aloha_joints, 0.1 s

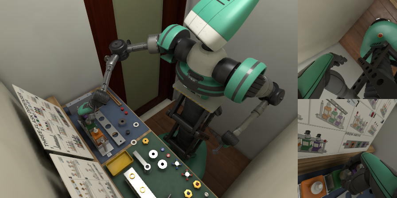R joints 73 52 -81 93 41 -86 95, 557 -311 1003, 2 0 -100, 64 -77 1, 23, tips 13 27 124, 25 64 125, 6 65 125, -10 42 56, -22 41 51. L joints -57 16 9 135 -149 103 -89, 26 209 834, -37 -74 -56, 25 -66 71, 96, tips 15 12 123, 21 -106 124, 4 -106 125, -13 -107 122, -28 -104 102. Torso joints 369. Base. Camera 716 332 1846, -45 -47 -76, -72 70 0
[-0.990, 0.288, 0.159, 2.361, -2.601, 1.797, -1.548, 1.00, 0.015, 0.012, 0.123, 0.021, -0.106, 0.124, 0.004, -0.106, 0.125, -0.013, -0.107, 0.122, -0.028, -0.104, 0.102, 1.268, 0.906, -1.414, 1.628, 0.708, -1.502, 1.651, 0.24, 0.013, 0.027, 0.124, 0.025, 0.064, 0.125, 0.006, 0.065, 0.125, -0.010, 0.042, 0.056, -0.022, 0.041, 0.051, 0.369, 0.000, 0.000, 0.000]

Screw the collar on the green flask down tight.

[-0.991, 0.288, 0.161, 2.362, -2.600, 1.798, -1.548, 1.00, 0.015, 0.012, 0.123, 0.021, -0.106, 0.124, 0.004, -0.106, 0.125, -0.013, -0.107, 0.122, -0.028, -0.104, 0.102, 1.275, 0.726, -1.379, 1.415, 0.745, -1.786, 1.985, 0.08, 0.019, 0.057, 0.113, 0.022, 0.048, 0.119, 0.006, 0.051, 0.119, -0.010, 0.043, 0.056, -0.021, 0.041, 0.051, 0.369, 0.000, 0.000, 0.000]
